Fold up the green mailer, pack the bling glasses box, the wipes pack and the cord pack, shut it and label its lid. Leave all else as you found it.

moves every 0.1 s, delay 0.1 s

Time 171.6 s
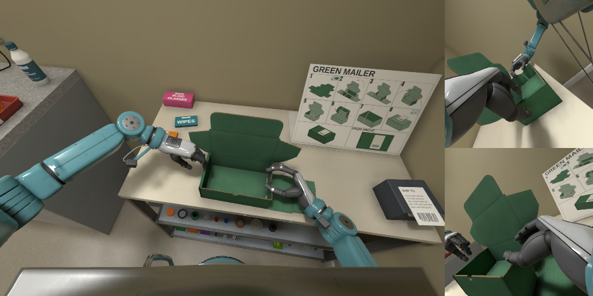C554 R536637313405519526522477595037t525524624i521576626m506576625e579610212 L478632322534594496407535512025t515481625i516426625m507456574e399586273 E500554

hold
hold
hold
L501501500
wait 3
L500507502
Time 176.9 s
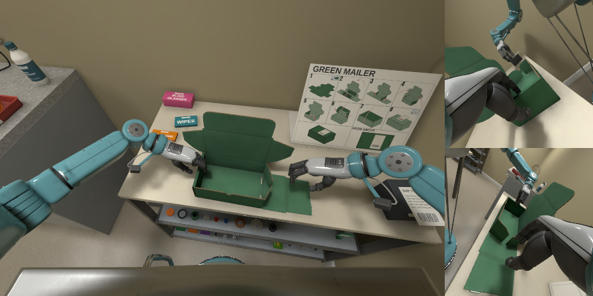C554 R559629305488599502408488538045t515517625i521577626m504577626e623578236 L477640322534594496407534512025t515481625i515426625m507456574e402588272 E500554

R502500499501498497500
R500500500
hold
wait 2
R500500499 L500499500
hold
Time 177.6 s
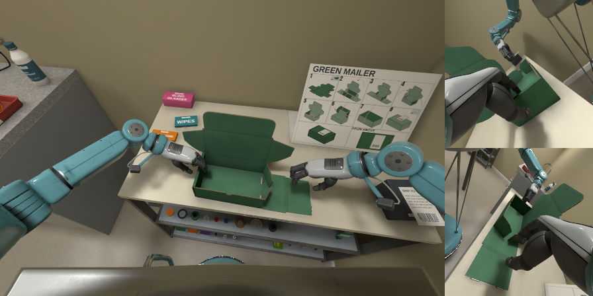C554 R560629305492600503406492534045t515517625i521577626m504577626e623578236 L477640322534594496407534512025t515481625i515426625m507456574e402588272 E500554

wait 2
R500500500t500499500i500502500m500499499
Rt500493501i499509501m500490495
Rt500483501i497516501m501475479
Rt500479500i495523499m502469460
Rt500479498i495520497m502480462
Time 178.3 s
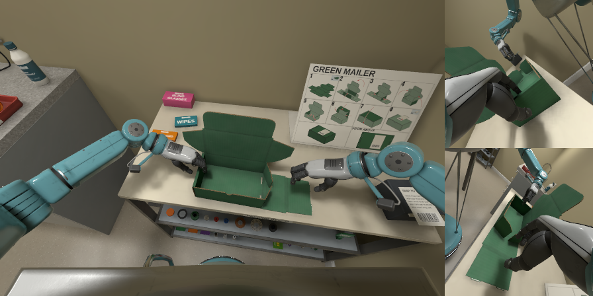C554 R560629304492600503406492534053t515506626i519590627m504557611e623578236 L477640322534594496407534512025t515481625i515426625m507456574e402588272 E500554

Rt500486497m501492475
Rm500499488
Rm500499493
Rm500500496
R498503493496499502500 L500492500499499500500t500505500i500495500
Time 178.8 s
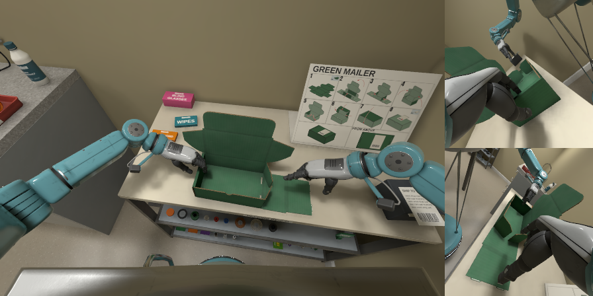C554 R560629304492600503406492534072t515488623i515606624m506543575e623578236 L477640322534594496407534512025t515481625i515426625m507456574e402588272 E500554

R495510480490498504500 L502478499499496501500t500506500i500493500
R491519474485497506500 L503476499499492502500e485489498
R488525476483496507500 L503486499497487502500e485491495
R488527485484497507500 L502495500496483502500
R489526496487498505500 L501499500496482502500
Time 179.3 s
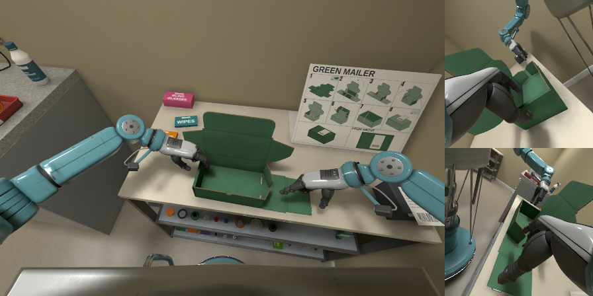C554 R556638294484597481406490532072t515488623i515606624m506544574e619584237 L478632322532595497405532497034t515486625i515420625m507456574e395585270 E500554

R491519501491498503500 L501499500496482503500
R495509501 L501498499496483503500
L501498499496483502500
L501499499496482502500
L501499499496482503500
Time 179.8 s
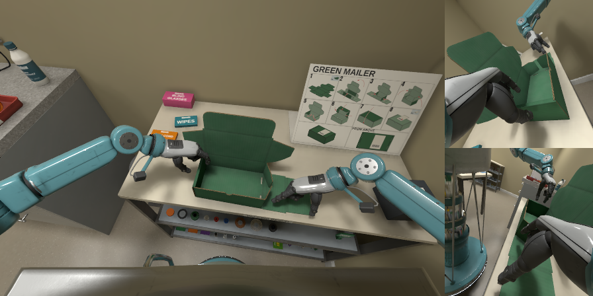C554 R553644293481594470405490531072t515488623i515606624m506544574e615588240 L479631322527596500410526465034t515486625i515419625m507456574e391583267 E500554

L501499499496482503500
L501499500496482503500
L502499500496482503500
L502499500497482503500
L501499500497482503500
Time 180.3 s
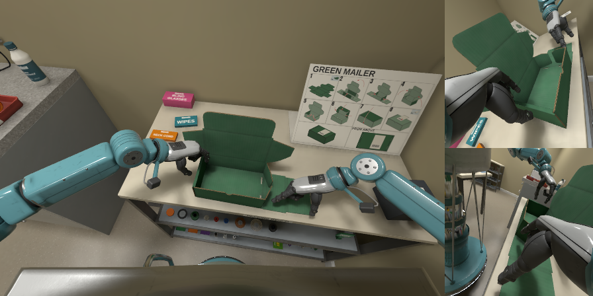C554 R553644293481594471405490531072t515488623i515606624m506544574e615588240 L479631321522598501425517436034t515486625i515419625m507456574e392587263 E500554

L501499501496482503500
L501499501496482503500
L501499500496482503500
L501499500496482503500
L501499500497483503500
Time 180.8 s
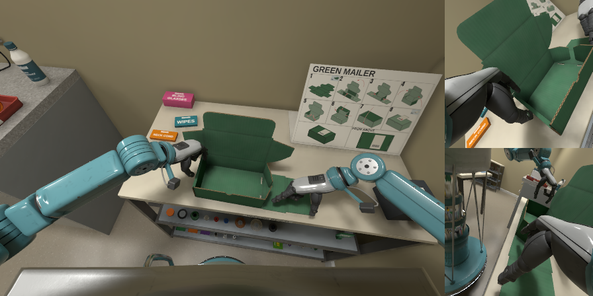C554 R553644293481594471405490531072t515488623i515606624m506544574e615588240 L479630321516599501450509414034t515486625i515419625m507456574e399594261 E500554

L501499500497483503500
L501499500496482503500
L501499500496482503500
L501500500497486502500
L501500500
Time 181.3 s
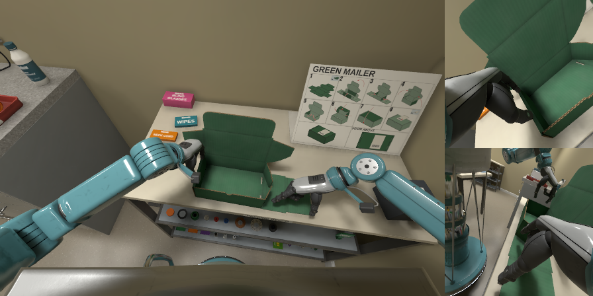C554 R553644293481594471405490531072t515488623i515606624m506544574e615588240 L480630321511599499479501402034t515486625i515419625m507456574e408599261 E500554

hold
L500500500500500501500
L500500500
hold
L500504500
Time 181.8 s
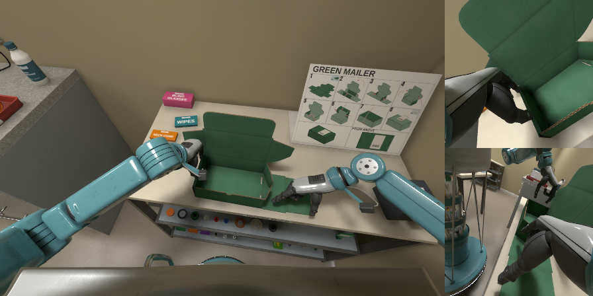C554 R553644293481594471405490531072t515488623i515606624m506544574e615588240 L480630321510599498483500402034t515486625i515419625m507456574e409600262 E500554

L501510500
L502514500
L501514500
L500512500e498500498
L499515499
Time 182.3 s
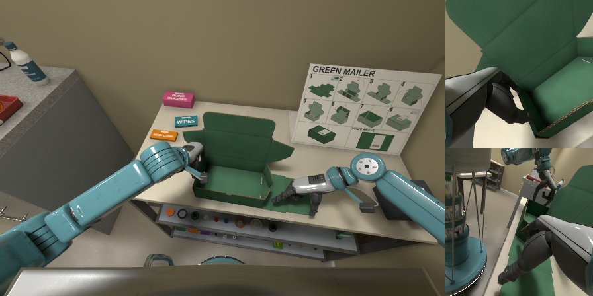C554 R553644293481594471405490531072t515488623i515606624m506544574e615588240 L480634322511599498482500402035t515488624i515419625m507456574e409600261 E500554

L499518499
Lt501498500
hold
Lt501496500
R500500502 Lt502496500
R499500504 Lt502495501
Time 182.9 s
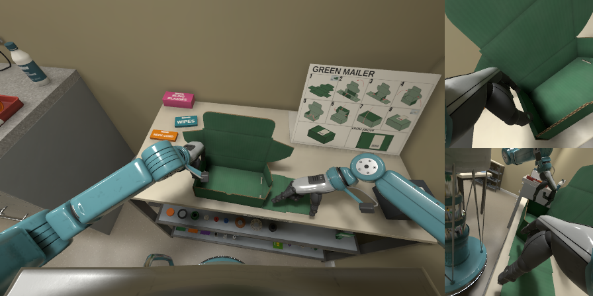C554 R553644294481594471405490531072t515488623i515606624m506544574e615588241 L481634323510599498482500402037t514489624i515420625m507456574e409600262 E500554

R498500508
R494500513 L498518498t503494501
R489500517 L498519498t502496501i501502500
R481500515 L497518498t502492500i501507500m500500499
R475501510 L497514498t501487499i501512499m500500497
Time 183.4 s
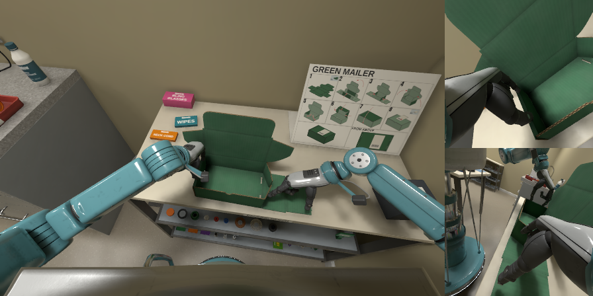C554 R548644299481594471405490531072t515488623i515605624m506544574e611591246 L480634323510599498482500402036t515489624i515420625m507456574e409600262 E500554

R474500503 L497512498t501485499i501514499
R477500497 Lt501485499m500500497
R483500493i501501499 Lt501488500i500504500m500500497
R489501493500500501500 L498511500t501492500i500496500m500500497
R500501499i501502499 Lt501495500i500493501m500500497
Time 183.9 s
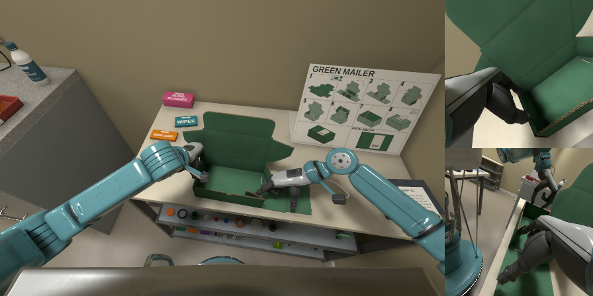C554 R538644298480594471405490531071t515488623i515604624m506544574e607594247 L480634322510599497482499402027t515486624i516431624m507456569e409600262 E500554

R513500509i501503500 Lt500496500i499493501m500500497
R523500511 Lt500497500i499494501m500500499
R528500505 Lt500498500i499493500m500500501
R527501500502500499500 Lm500500502
R523500499506500498500i500499500 Lt501498501i500494501m500500503
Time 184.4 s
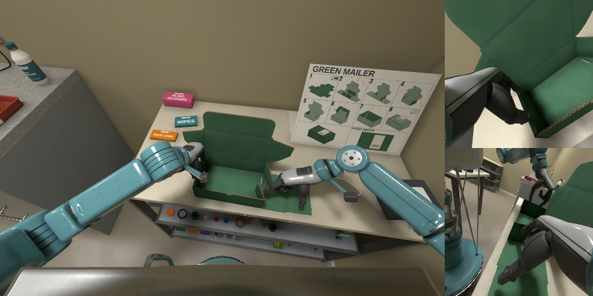C554 R549644300480594472405489531073t515488623i516607623m506544574e611591245 L480634322510599497482499402032t515487624i515425625m507456568e409600262 E500554

R518500504511499497500 Lm500500503
R516500511516499495500i500499500 Lt500498501
R512500517518499495500 Lt500499500i500496500m500500502
R508501520519499495500
R504501522519499494500
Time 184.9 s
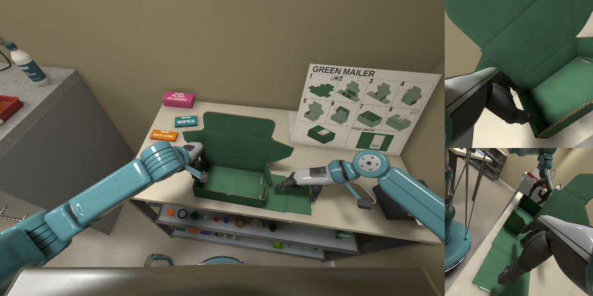C554 R556644306488599499404488526072t515488623i516605623m506544574e615588240 L480634322510599498482499402033t515487624i516424625m507456571e409600262 E500554

R500500523519499494500 Lm500500501
R498500523519499495500
R497501522519499495500
R493501515515500496500
R485501503507500498500
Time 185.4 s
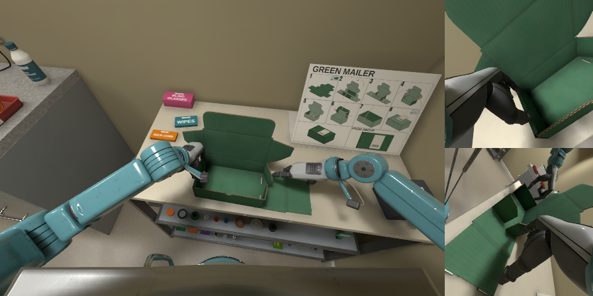C554 R556644318497595531403490521072t515488623i516605623m506544574e614590239 L480634322510599498482499402033t515487624i516423625m507456572e409600262 E500554

R479501497
R476500499
R477500507
R479501513
R485500516
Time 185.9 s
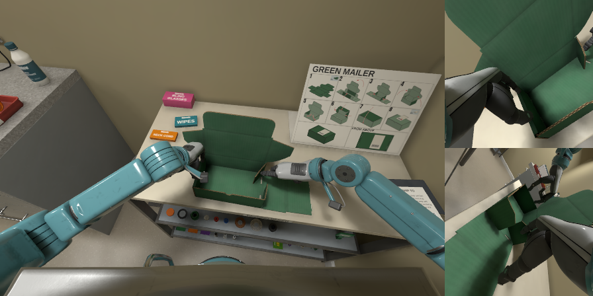C554 R545644320497595532403490521071t515488623i516604624m506544574e608595242 L480634322510599498482499402033t515487624i516423625m507456572e409600262 E500554

R491500513i499502499
R500500503i499503499 Lm500500501
R509501490i499502499 L498510500t500501501i499495501
R518500484i499500500 L495503499501501500500t500503501i499493501m500500502
R524500487i499497501 L490492497500504499500t500509500i499487500
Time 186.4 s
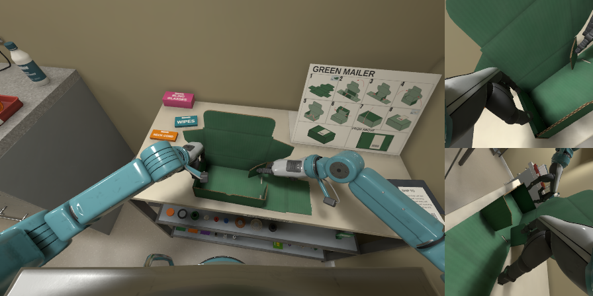C554 R546644319497595532403490521072t515488623i515606623m506544574e609594241 L480634322510599498482499402034t515487624i515421626m507456573e408600261 E500554

R521488492t500511502i500486503 L483486496500507497500t500518499i500480499
R512468493500501500500t500516502i500482498 L477486494500511496500t500519499i500480499
R500465493499505501500t500515498i500485495 L473492492499514496500t501517498i501484498
R490480495498512502500t500511493i500494495 L471495493499515495500t500510499
R485493497497517502500t501506494i500499498 L471495494499515495500
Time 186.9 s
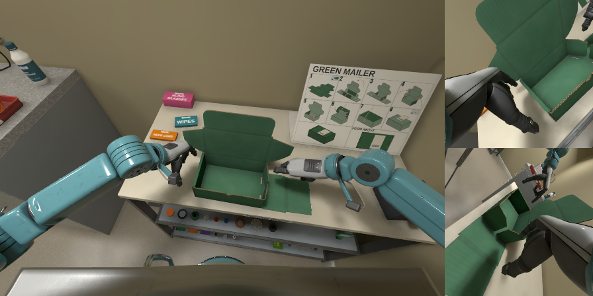C554 R550632315498595532405489529044t515506622i515586620m506544574e615588237 L468629318516599494462500407071t515511623i515395624m507456574e392591257 E500554

R483498498496519503500t501506503i501493498m500500499 L472495494498514495500t500501500
R484498498496519503500t500498503i500498496m501500500 L472495494498514496500
R484498498496519503500t500501496i500500497 L472495496498514496500
R483497498497519503500t500507495i500497501m500500499 L475496503498514495500
R483497498497519503500t500517494i501487500m500500497 L480497514499514495500
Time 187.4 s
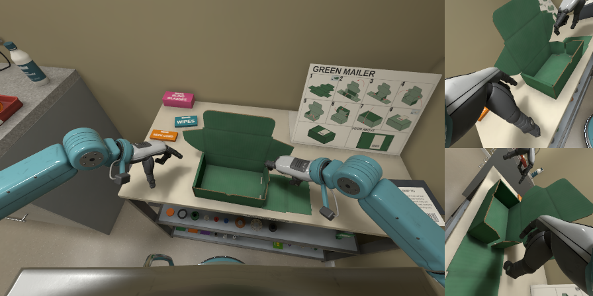C554 R542631313503597525421487560038t516511619i515583617m507544574e604599233 L454626316521597486440502420073t515513623i516394623m507456574e378577253 E500554

R484498497496518502500t499500499i500500499m499500500 L487498523499514496500
R484498498496518502500t500502500i500497498m500500499 L495499528498515496500
R484498498497519503500t501505500i501494498m500500497e461519494 L499500530498515495500
R484498498497519503500t500494498i500506500m500500501e459517494 L500500530499515495500
R484497497496518502500t498491498 L501501530499514496500
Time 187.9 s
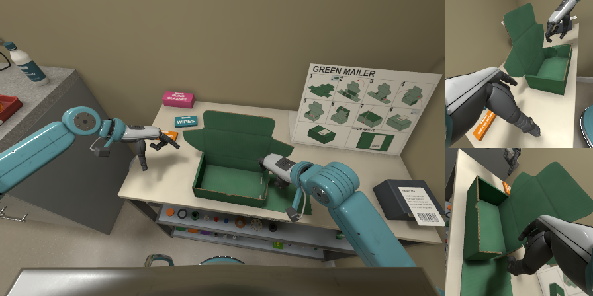C554 R533630312505598517447489584025t516519617i516574616m506544571e585610230 L450625330525594477421506439073t515513623i516394623m507456574e385579265 E500554

R484497498496518502500m500500503 L502501530499514496500
R484498498497519503500e467508501 L506501526499514496500
R484498498497519503500e477504507 L512502520499514496500
R484497498496518502500e485502514 L517502513499514496500
R484497498496518502500t502500500e488500518 L520502507499514497500
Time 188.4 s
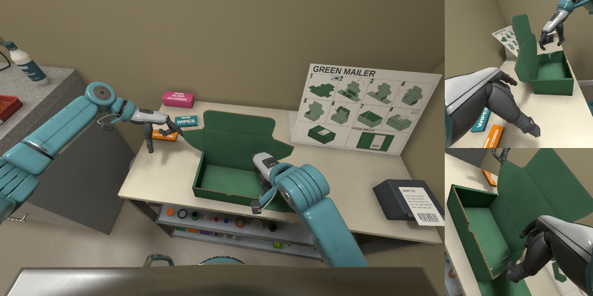C554 R525628310505600508479493598040t514509616i516584617m506544574e570613232 L455625341526591468409512461073t515513623i516394623m507456574e403579282 E500554

R484498499497519503500e488500519 L515502503500510498500
R484499500497519503500t501500500e485500519 L507501500500505499500
R484500502496518503500e477500515
R482500505496517503500 L500501500
R479501509498512502500
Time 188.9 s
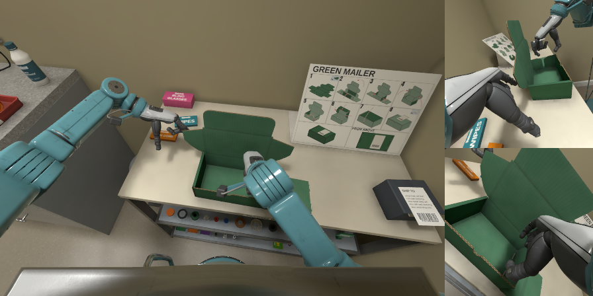C554 R516628311501600500513500599040t515509616i516584617m506544574e559613241 L459626342525591466406514470073t515513623i516394623m507456574e409578286 E500554

R474502512e475496515
R470503515500501500500e484494525
R469504517e490491532
R476503513e495492527
R488501506
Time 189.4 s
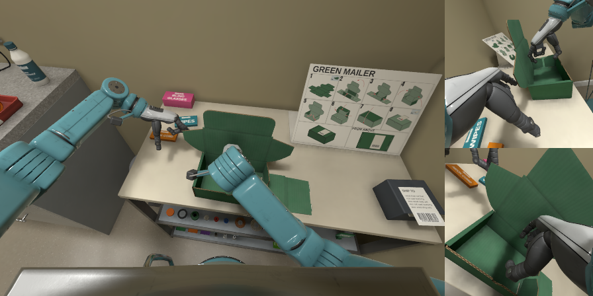C554 R502629318501600500518500598040t515509616i516584617m506544574e551610253 L459626342524591466406514470073t515513623i516394623m507456574e409578286 E500554

hold
hold
hold
hold
hold
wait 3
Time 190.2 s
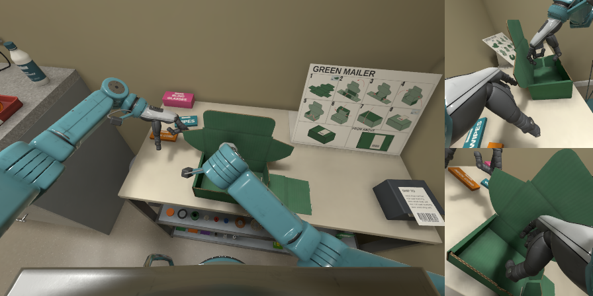C554 R501629318500600500517500598040t515509616i516584617m506544574e551610253 L459626342524591466406514470073t515513623i516394623m507456574e408578286 E500554

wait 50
R499521500 L498500495499500500500
R498541500t500498503i500503504 L496500491497500500500
R498546499t500495508i500507509
R499540500t498496507 L499499498
R500528501t499498505
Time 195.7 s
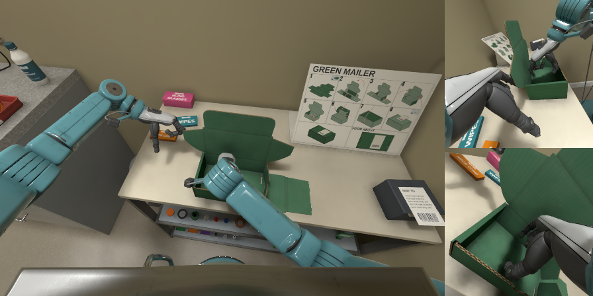C554 R500646318500600500517500598048t515504623i515591625m506544574e553611249 L458626339524590463406513470073t515513623i516394623m507456574e407578285 E500554

R501517500t502499502
R500511500t503498501
R500511500t502498500e503500501
R500513500t499499500
R500514500 L500500499
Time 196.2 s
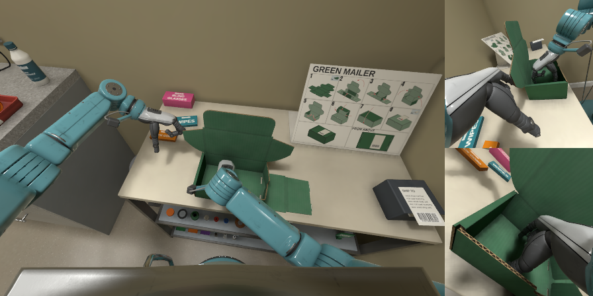C554 R500653318500600501517499598050t516502625i515590626m506544574e554612248 L458626339524590463406513470073t515513623i516394623m507456574e407578285 E500554

R500512499 L498501493501500499500
R501513498 L496502488501499498500
Rt500505500i501497500 L496502485501499497500i500501500
Rt501511500i502491500m500500497 L499502483502500497500
Rt501517500i502486500 L505502478504502496500i500502501e482507480
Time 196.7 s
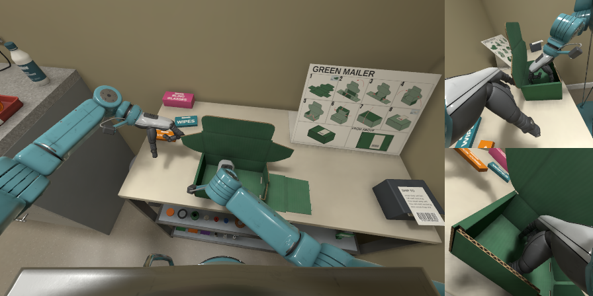C554 R500653319499600501518499598051t515501624i514590625m506544573e553612249 L457626333528590466406517469073t515513623i514393623m507456574e400582278 E500554

Rt501514501i502489501m500500497 L510502475507503496500i501502501
Rt501511501i501493501m500500497 L512501479510505498500
Rt501506501i501496501m500500497 L513500486514506502500i503500500
Rt501504500i501498500m500500497 L514499491516507504500
Rt501501500i501499500m500500497 L516499493517507504500i503499500
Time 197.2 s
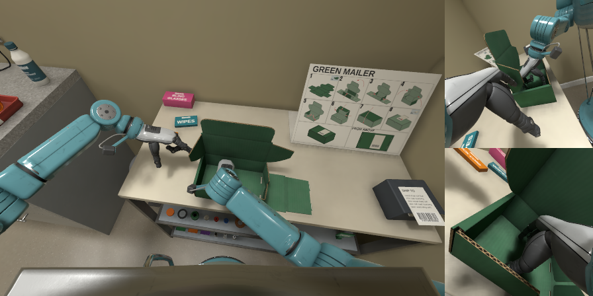C554 R500653319499600501517499598046t514505624i514588626m506544568e553611249 L463627325525595483404522481071t515513623i514397624m507456574e393584270 E500554

Ri501500500m500500499 L517499496517506503500
Rt501500500m500500502 L517500498516506503500i503497499
Ri501500500m500500503 L517500501516506502500i502498499
Ri501501500m500500503 L518499503517506501500i501499499
Rt501499500m500500502 L517500505517506501500i500501500
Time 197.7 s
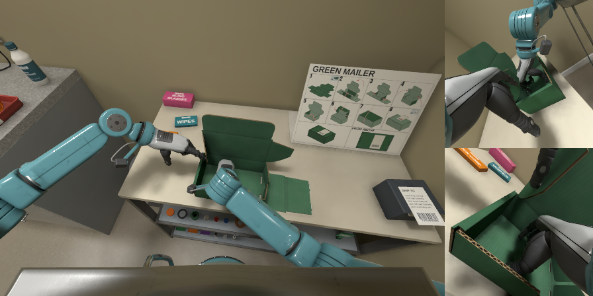C554 R500653319499600501517499598046t514505624i514588625m506544570e553612249 L472626325520597511402521498071t515512623i517398624m507456574e393586268 E500554

Rm500500502 L517500508517506501500
L520500515515504501500i500502501
Rt501499501 L523500521511501501500i499503501
Rm500500501 L518500523503500502500i499503501
L509500518496500502500i499503501
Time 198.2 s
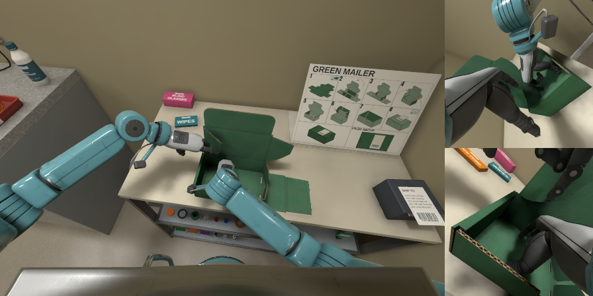C554 R500653319499600501517500598046t514505624i514588625m506544572e553611249 L482626333519593530402518508068t515512623i517403625m507456574e401588272 E500554

L495500499497500500500i499502501
Rm500500501 L483502479499500498500i499502500
L477502476495498498500i499502500
L478501484487496499500i499501500
Rt501498500 L481500492483495499500i499499500
